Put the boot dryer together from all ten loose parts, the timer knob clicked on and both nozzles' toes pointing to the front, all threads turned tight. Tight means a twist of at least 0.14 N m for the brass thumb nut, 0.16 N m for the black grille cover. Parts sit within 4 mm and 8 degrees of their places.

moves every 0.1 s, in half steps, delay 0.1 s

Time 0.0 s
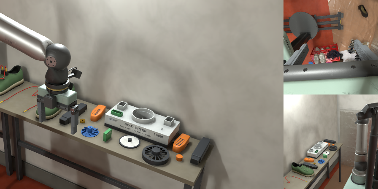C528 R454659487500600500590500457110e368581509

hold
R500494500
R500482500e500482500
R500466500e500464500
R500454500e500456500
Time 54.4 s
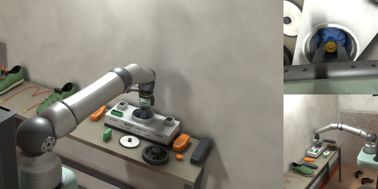C528 R527730625500600500500500600026e497642545

R500500500500608500500
R500500500500608500500
R500500500500610500500
R500500500500610500500
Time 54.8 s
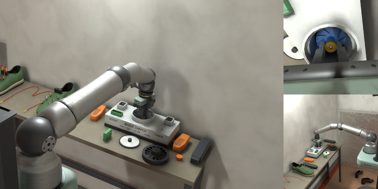C528 R527730625500600500571500570026e495641546

R500500500500610500500
R500500500500610500500
R500500500500608500500
R500500500500608500500
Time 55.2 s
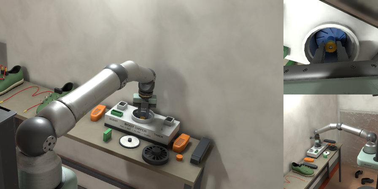C528 R527730625500600500600500493026e492640548

R500500500500610500500
R500500500500610500500
R500500500500608500500
R502500501500608500500
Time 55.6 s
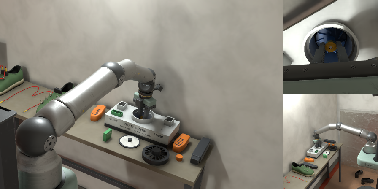C528 R526730625500600500562500421026e489639550

R502500501500610500500
R500500500500610500500
R500500500500610500500
R500500500500600500500
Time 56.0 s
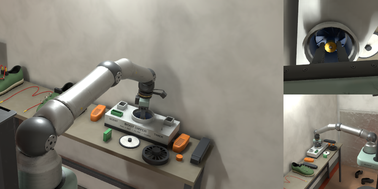C528 R526730625500600500482500402026e486639551

R500500500500582500500
R500500500500566500500
R500500500500552500500
R500500500500538500500
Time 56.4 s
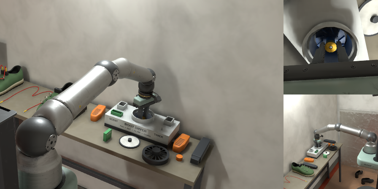C528 R526730625500600500426500432026e484639553

R500500500500530500500
R500500500500520500500e505500498
hold
R501500498500506500500
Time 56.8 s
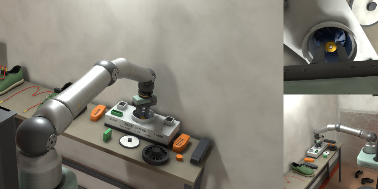C528 R526730625500600500414500449027e483639553

hold
hold
R501500498500504500513
hold
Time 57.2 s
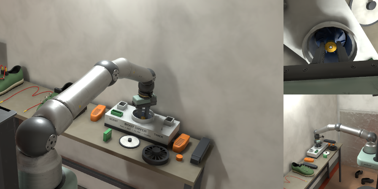C528 R526730625500600500413500450026e484639552

hold
hold
R499486502
R500462500
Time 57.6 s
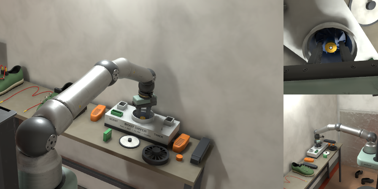C528 R527730625500600500412500452039e484639552

R496438494500494500500
R490426480500482500500
R480440462500466500500
R474470443500452500500
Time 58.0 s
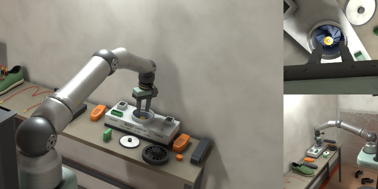C528 R525717622500600501418501443039e482628550

R470498437500444500500
R472510438500442500500
R473518441498442499500
R473526445497442501500
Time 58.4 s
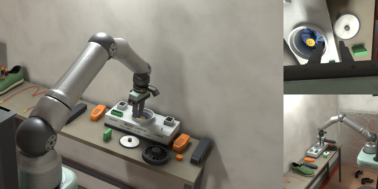C528 R519716609500600501449501414039e480610543

R474534448499442502500
R478546452500444500500
R485550466500454500500
R492548485499466502500
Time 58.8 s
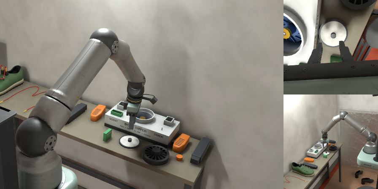C528 R513725597500600501490501401039e482605538

R498534495498480499500
R500514500500492500500
R499502502500498500500
hold
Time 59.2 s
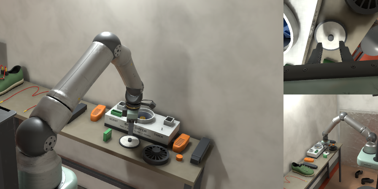C528 R513731596500600500503500400039e485608539

hold
R500518500
R501534498
R500540500
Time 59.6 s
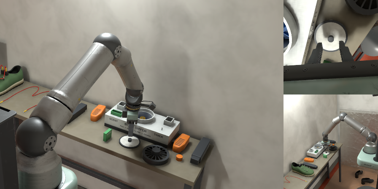C528 R513733596500600500503500400039e485609540

R500538500
R500536500
R502528501
R500516500
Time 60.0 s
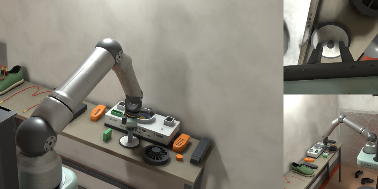C528 R513742596500600500503500400039e486615542

hold
hold
hold
R500500500500500500461
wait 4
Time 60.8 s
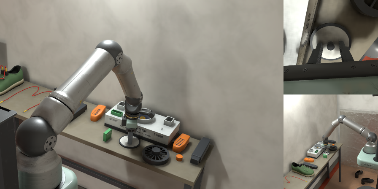C528 R513743596500600500503500400039e486616543

hold
hold
hold
R500486500
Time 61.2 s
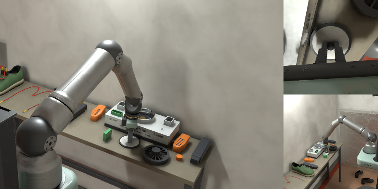C528 R513743596500600500503500400016e486616543

R500462500e501474485
R500434500
R500412500
R499404502499490502500
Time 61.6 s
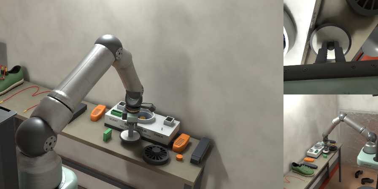C528 R513732596500600500503500400016e486611540

R501406503499472502500
R510426516500458500500
R520458538500448500500
R525484554498444499500
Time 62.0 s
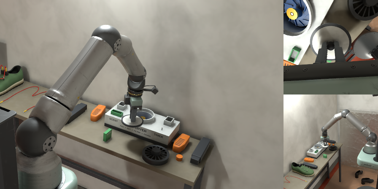C528 R514714599500600500527500404016e484600533

R526496557500442500500
R526500557500442500500
R528502557500444500500
R527506559500444500500
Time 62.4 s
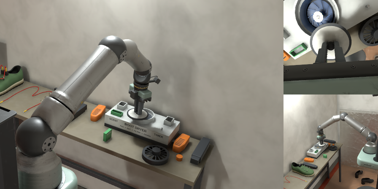C528 R520713612500600499566500425016e490610537

R528508562503444499500
R525516554503454499500
R517524534501472498500
R509522518500488500500
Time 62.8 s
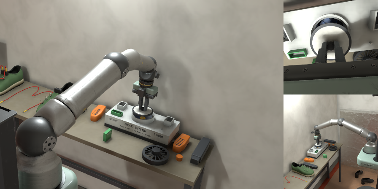C528 R526716624500600500589500454016e493627544

R504510506500496500500
hold
hold
hold
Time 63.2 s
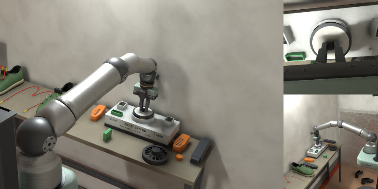C528 R527718625500600500590500457016e493633546

hold
R499504502
R499508502
R498510499
R498510499
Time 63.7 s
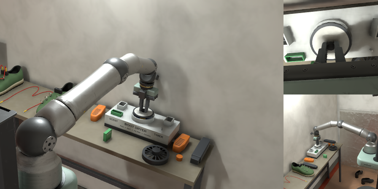C528 R527719625500600500590500457016e492633546

R500512500
R500512500
R500510500
R500510500
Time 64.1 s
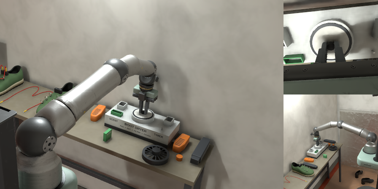C528 R526721625500600500590500457016e493634546

R500512500
R500512500
R500510500
R500512500
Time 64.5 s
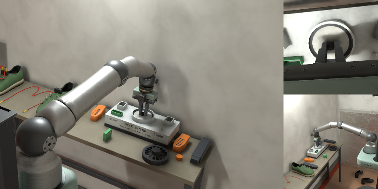C528 R526723625500600500590500457016e493636547

R500516500
R500500500
hold
hold
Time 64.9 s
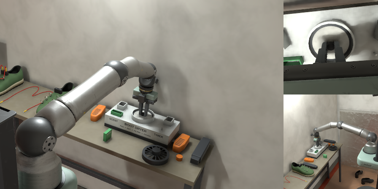C528 R526723625500600500590500457016e493636547

hold
hold
hold
R500500500500500500540
R500500500502500501540
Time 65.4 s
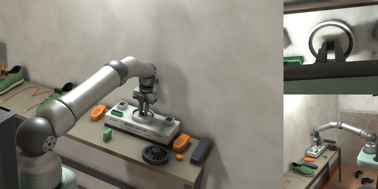C528 R526723625500600500590500457016e493636547

R500500500502500501537
R500500500
R500492500
R501468498500498500500
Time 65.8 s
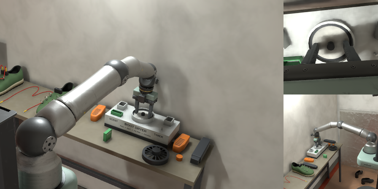C528 R526723625500600500590501457059e493635546

R505454485500490500500
R515466450498476499500
R527484420498462499500
R530498408500452500500
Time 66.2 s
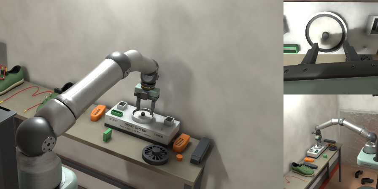C528 R529716618500600500595500470059e495626542

R527508409500446500500
R527514411500444500500
R526516413500444500500
R528518412499444502500
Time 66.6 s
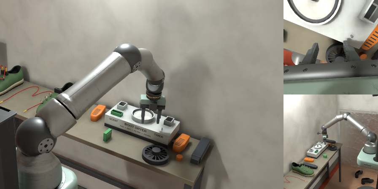C528 R535718598501600500599499511059e503613528

R527522413499446502500
R527528415500452500500
R522530426500460500500
R515530450500472500500
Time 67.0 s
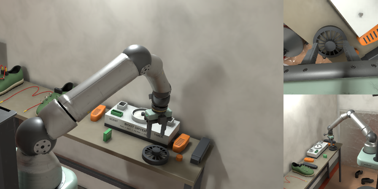C528 R541723579500600501588500548059e510608516

R509524471500484500500
R503512488
hold
hold
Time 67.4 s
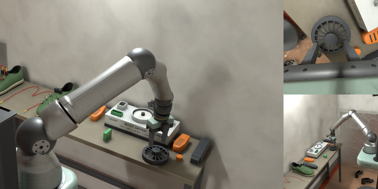C528 R543727573500600501582500557059e514609511

R502516501498500499500e507514503
R502532501
R502538501
R500536500
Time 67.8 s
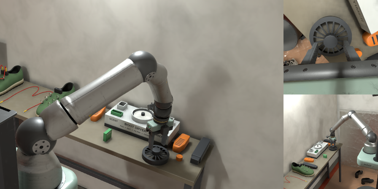C528 R543732573500600500582500557059e515612512

R500532500
R500526500
R500514500
hold
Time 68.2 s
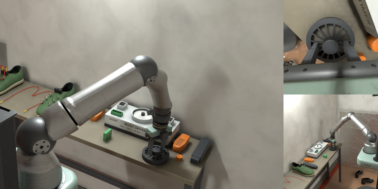C528 R543738573500600500582500557059e516616514

hold
hold
R500500500500500500460
R500500500500500500460
R500500500500500500460
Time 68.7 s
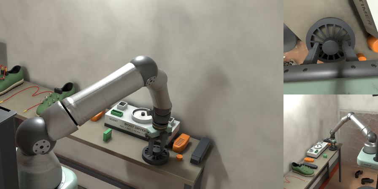C528 R543739573500600500582500557040e516617514

R500500500500500500490
R500484500500498500490
R498458499500496500490
R491434505500488500500
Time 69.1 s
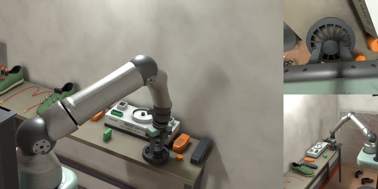C528 R543736573500600500581500558038e516616514

R482416516500474500500
R473414525500466500500
R470424535500464500500
R470438545499464502500
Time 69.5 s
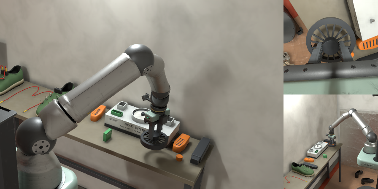C528 R538718577501600500568499573038e512606510

R470450554499464502500
R472462560500464500500
R476472566500464500500
R478480569500464500500
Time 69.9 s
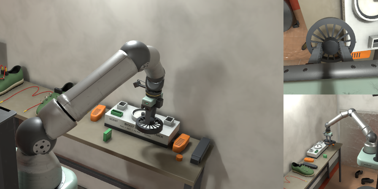C528 R532708589500600500545500589038e509604513

R481488573501464498500
R486494577501462498500
R488502583500462500500
R490512586500464500500
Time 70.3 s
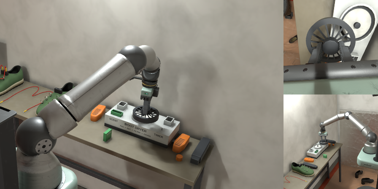C528 R528706606500600500517500599038e507612523

R493520590502466501500
R496528575503474499500
R498534547501484498500
R501526522501492498500
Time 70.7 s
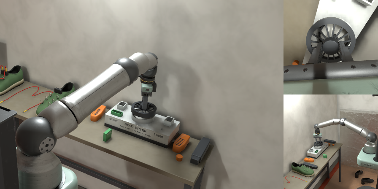C528 R526711623500600500495500600038e502629538

R503514508500496500500
R502502501
hold
hold
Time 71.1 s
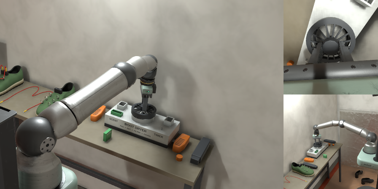C528 R527713625500600500491500600038e500635541

R500500500
R499504502
R499508502
R500510500
R500510500
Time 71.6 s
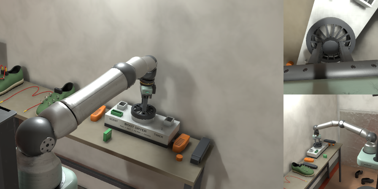C528 R527715625500600500492500600038e500635542

R500510500
R500510500
R500500500
hold
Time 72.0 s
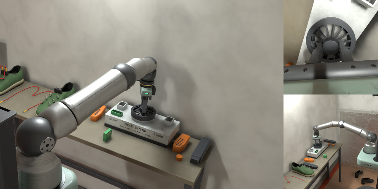C528 R526716625500600499492501600038e500636542

hold
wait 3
R500500500500502500500
R500500500503528499500
R500502500503566499500
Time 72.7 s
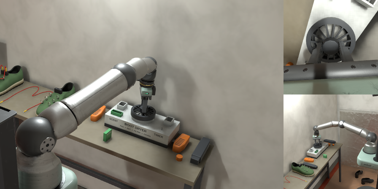C528 R526716625500600499492501600038e500636542

R500502500503586499500
R500504500503590499500
R500504500503590499500
R500504500501592498500
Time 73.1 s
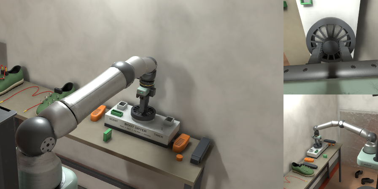C528 R526716625500600500548500588038e498635543

R500504500501592498500
R500502500501592498500
R500502500501590498500
R500504500501590498500
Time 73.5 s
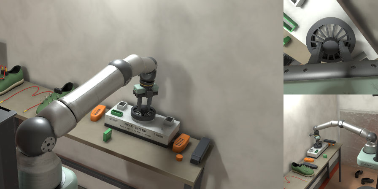C528 R526716625500600500593500536038e496633544

R500504500501590498500
R498502499501590498500
R498504499501592498500
R498504499500592500500
